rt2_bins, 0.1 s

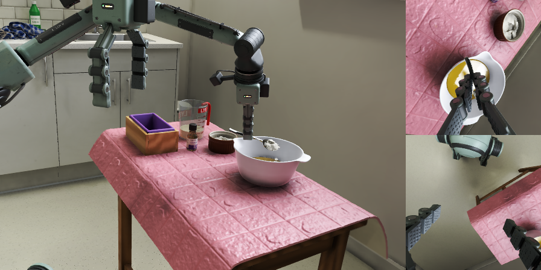R 474 85 288, 0 0 -100, 0 100 0, 116. L 635 474 130, 4 36 -93, -11 93 36, 6. Camera 736 -458 444, -21 92 -34, 97 25 7

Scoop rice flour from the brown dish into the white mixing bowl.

0 128 128 128 128 128 128 0 129 128 128 139 135 122 255
